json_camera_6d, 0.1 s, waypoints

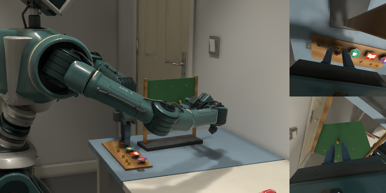R 156 26 1634, -44 -18 88, -69 69 -21, 21. L -72 164 1618, 0 98 20, 35 19 -92, 30. Base. Camera 522, 1 -98 -20
{"right": {"position": [0.156, 0.026, 1.634], "rotation": [0.573, 0.700, 0.426, -0.692, 0.692, -0.206], "gripper": 0.021}, "left": {"position": [-0.072, 0.164, 1.618], "rotation": [0.937, -0.067, 0.343, 0.350, 0.190, -0.917], "gripper": 0.030}, "base": [0.000, 0.000, 0.000]}

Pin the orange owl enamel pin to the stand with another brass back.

{"right": {"position": [0.156, 0.026, 1.634], "rotation": [0.569, 0.699, 0.432, -0.691, 0.692, -0.209], "gripper": 0.021}, "left": {"position": [-0.073, 0.139, 1.614], "rotation": [0.938, -0.066, 0.340, 0.347, 0.186, -0.919], "gripper": 0.000}, "base": [0.000, 0.000, 0.000]}
